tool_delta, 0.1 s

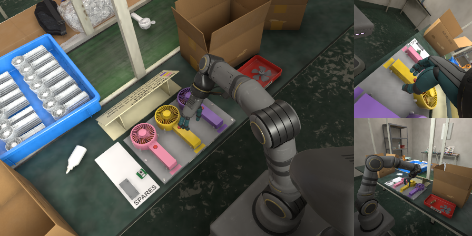R -32 851 552, 0 100 0, -75 0 -66, 36, tips 13 15 105, 17 64 105, 3 64 105. Base. Camera 922, -8 83 56, 100 10 0

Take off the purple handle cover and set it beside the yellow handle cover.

R498447501500500499507t500496500i500503500m500503500 B500500500
